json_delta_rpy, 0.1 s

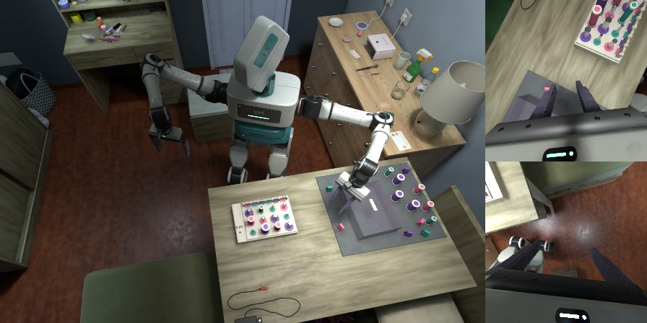R 381 -355 252, 0 0 -100, 0 -100 0, 128. L 452 421 158, 30 -20 -93, -55 -83 0, 51. Base. Camera 1007 124 1375, -49 -12 -86, -22 98 -1

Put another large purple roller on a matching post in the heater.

{"left": {"position": {"x": -11.1, "y": 21.4, "z": 0.1}, "rotation": {"roll": 0.3, "pitch": 0.5, "yaw": 1.5}}}
